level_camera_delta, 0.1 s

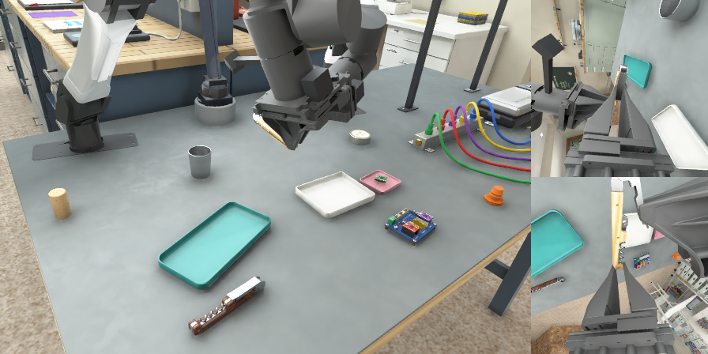R 54 246 500, 41 91 10, 64 -36 68, 13. L 35 240 581, -60 37 -71, 27 93 25, 11. Camera 383, 3 53 85, 100 -5 0

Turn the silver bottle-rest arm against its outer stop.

R498500501501500501490 L498498507496483497495
